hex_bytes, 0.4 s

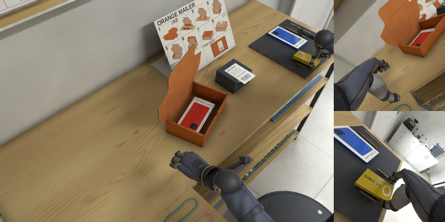R 695 958 1120, 1 100 2, 68 -2 73, 49, tips 15 11 124, 23 75 125, 7 75 125, -10 41 58, -21 40 53. L 72 890 497, -15 97 20, 60 25 -76, 84, tips 15 3 124, 21 -96 125, 4 -96 125, -13 -97 122, -28 -96 107. Base. Camera 1855, 0 76 65, 100 0 0

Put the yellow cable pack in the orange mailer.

8008036FF8187ED7FCA548008008008008008008008008007FC8197E17FB80C7ED8008008008008008001ED800800800800800800800800800800800800800800800800800800
